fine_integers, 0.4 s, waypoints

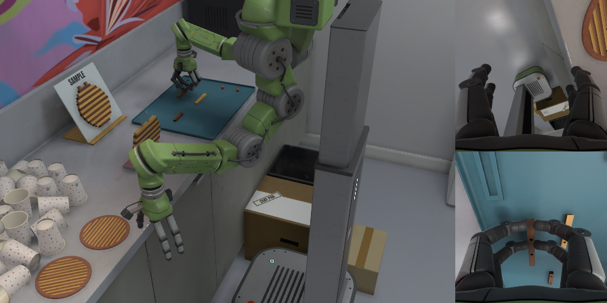R 594 -300 34, 0 0 -100, -100 0 0, 6, tips 19 -12 130, 18 11 131, -18 11 131, -18 -12 131. L 252 517 43, 0 0 -100, 87 -50 0, 126, tips 18 74 147, 18 -74 147, -18 -74 147, -18 74 147. Base. Camera -308 1288 940, 34 -75 -56, -92 -40 -3
59401,-29967,3368,22178,-22234,74,643,1857,-1161,13031,1842,1083,13065,-1842,1108,13071,-1842,-1151,13095,25161,51670,4306,27177,15735,-24,12610,1842,7400,14658,1842,-7407,14654,-1842,-7407,14654,-1842,7407,14654,0,0,0

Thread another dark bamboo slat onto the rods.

57942,-21275,8092,22253,-22245,-68,0,1857,-306,12481,1842,-363,12112,-1842,-244,12221,-1842,399,12145,25119,51775,4252,27176,15736,-15,12610,1842,7400,14657,1842,-7407,14654,-1842,-7407,14654,-1842,7407,14654,21,-4,0
